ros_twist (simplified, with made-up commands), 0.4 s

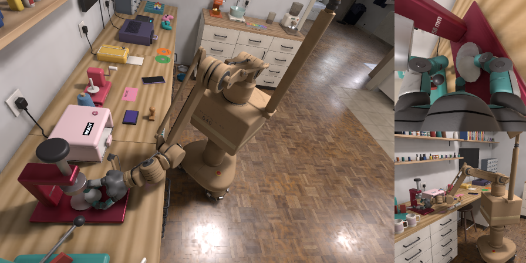R 841 -36 66, 80 -47 -38, -33 19 -93, 53, tips 0 -34 119, 33 19 120, -33 19 120. Camera 899 348 776, -58 -36 -73, -66 73 17

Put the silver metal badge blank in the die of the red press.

twist: {linear: {x: 0.000, y: 0.000, z: 0.000}, angular: {x: 0.00, y: 0.00, z: 0.00}}
gripper: {position: 0.062}
thumb: {thumb_x: 0.000, thumb_y: 0.000, thumb_z: 0.000}
index: {index_x: 0.003, index_y: 0.000, index_z: 0.002}
middle: {middle_x: -0.002, middle_y: 0.001, middle_z: 0.001}
